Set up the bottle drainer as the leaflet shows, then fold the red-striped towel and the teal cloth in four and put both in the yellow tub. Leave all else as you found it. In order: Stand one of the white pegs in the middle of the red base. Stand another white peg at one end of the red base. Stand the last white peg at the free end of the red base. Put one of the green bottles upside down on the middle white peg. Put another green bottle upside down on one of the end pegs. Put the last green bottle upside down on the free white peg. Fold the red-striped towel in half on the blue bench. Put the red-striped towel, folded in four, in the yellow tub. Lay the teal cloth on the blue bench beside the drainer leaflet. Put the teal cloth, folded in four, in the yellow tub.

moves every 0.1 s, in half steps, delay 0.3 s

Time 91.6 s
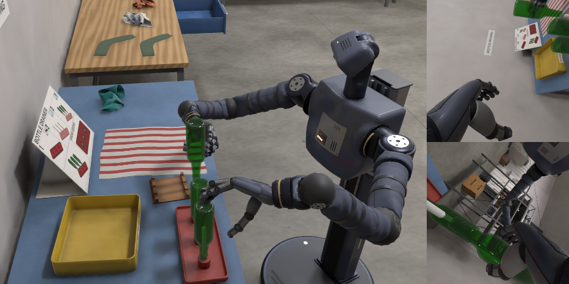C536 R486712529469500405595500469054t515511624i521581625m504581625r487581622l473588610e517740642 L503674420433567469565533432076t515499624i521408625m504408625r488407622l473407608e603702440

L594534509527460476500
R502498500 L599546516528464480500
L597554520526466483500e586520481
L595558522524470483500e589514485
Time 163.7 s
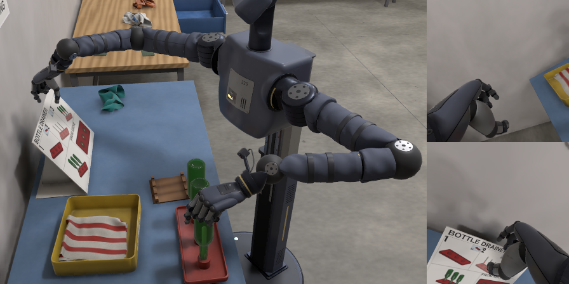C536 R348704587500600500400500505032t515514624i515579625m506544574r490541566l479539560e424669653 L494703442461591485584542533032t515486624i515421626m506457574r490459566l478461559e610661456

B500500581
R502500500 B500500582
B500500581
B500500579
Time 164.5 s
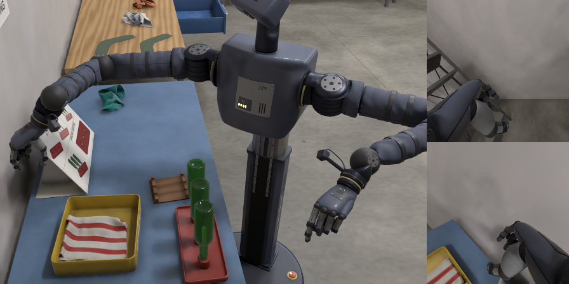C536 R368704493500600500409500458032t515514624i515579625m506544574r490541566l479539560e404669587 L565703434472591468559542569032t515486624i515421626m506457574r490459566l478461559e661661501

B500500557
B500500551
R498500502 L498498500 B500500545
B500500538
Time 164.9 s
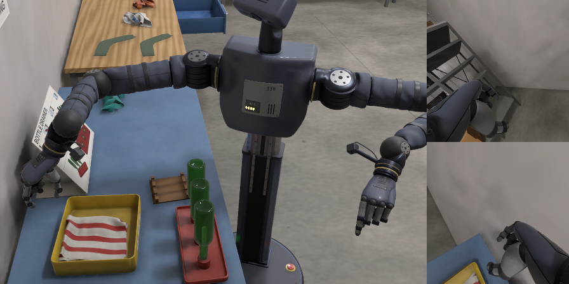C536 R389704459500600501420500440032t515514624i515579625m506544574r490541566l479539560e405669557 L594703441480591463543542580032t515486624i515421626m506457574r490459566l478461559e674661528

R498500502 L498500500 B500500529
L498500500 B500500521
B500500512
R496500502 L496500499 B499500505
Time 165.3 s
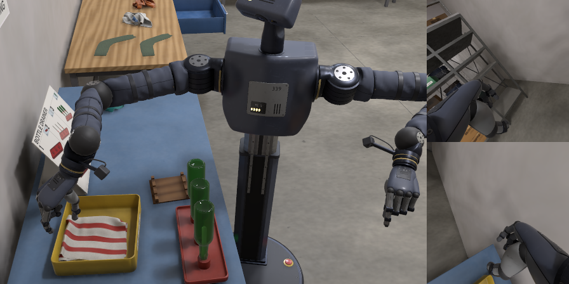C536 R406704440500600500428500430032t515514624i515579625m506544574r490541566l479539560e409669538 L611703449485591461533542585032t515486624i515421626m506457574r490459566l478461559e680661547

B494500500
B484500499
B473500499
B463500500
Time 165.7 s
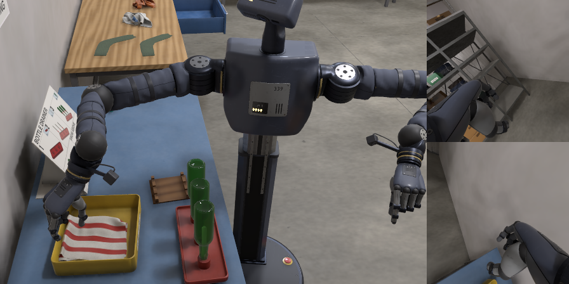C536 R410704436500600501431500428032t515514624i515579625m506544574r490541566l479539560e411669533 L615703451486591460530542586032t515486624i515421626m506457574r490459566l478461559e682661552

B455500500
B447500500
B441500500
B437500500
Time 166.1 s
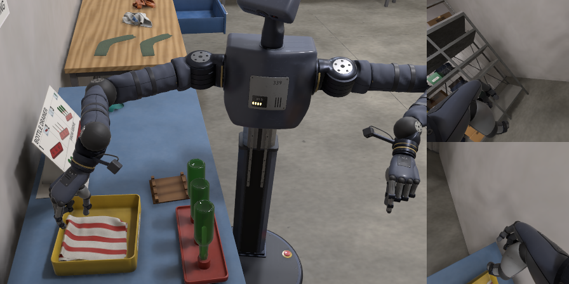C536 R411705449500600501431501428032t515514624i515579625m506544574r490541566l479539560e412669544 L616703464486591460530542586032t515486624i515421626m506457574r490459566l478461559e682661563

B435500499
B434500499
B435500500
B437500500
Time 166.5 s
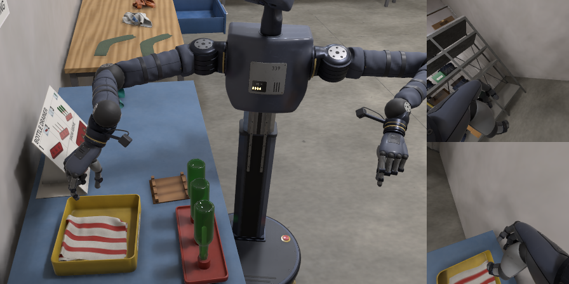C536 R413704476500600501431500428032t515514624i515579625m506544574r490541566l479539560e414669569 L618703491486591460530542586032t515486624i515421626m506457574r490459566l478461559e684661588

B442500500
B448500500
B456500500
B465500499
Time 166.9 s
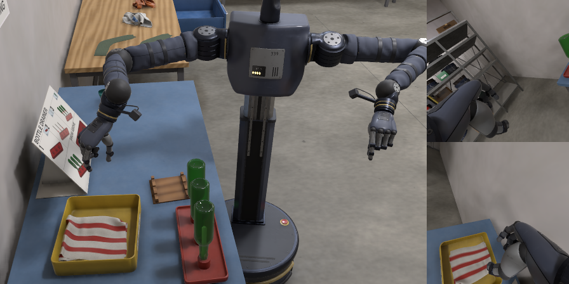C536 R415704505500600500431500428032t515514624i515579625m506544574r490541566l479539560e416669598 L620703519486591460530542585032t515486624i515421626m506457574r490459566l478461559e686661617

B474500499
B485500500
B495500499
B500500495
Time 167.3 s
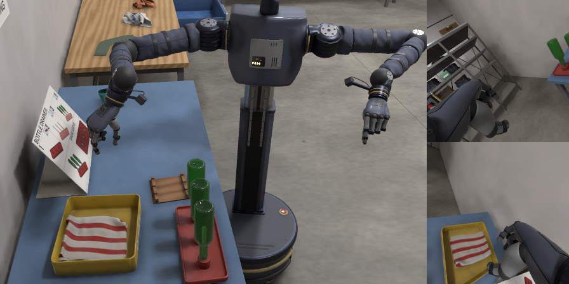C536 R416704524500600500430500428032t515514624i515579625m506544574r490541566l479539560e417669618 L621702538486590460530543585032t515486624i515421626m506457574r490459566l478461559e688661636

B500500486
B500500477
R497498506 B500500468
R497498506 L497496504 B500500461
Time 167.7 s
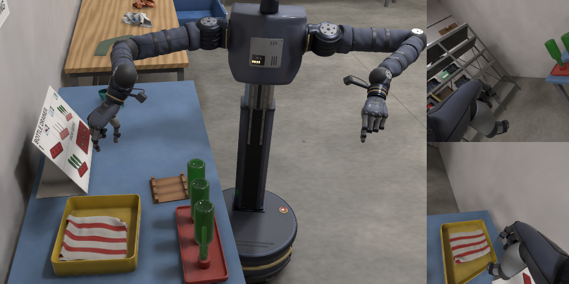C536 R415704526500600500430500429032t515514624i515579625m506544574r490541566l479539560e417669623 L620703539485591460531542585032t515486624i515421626m506457574r490459566l478461559e688661639

R496500502 B500500453
B500500446
B500500440
R500500502 L498500500 B500500435
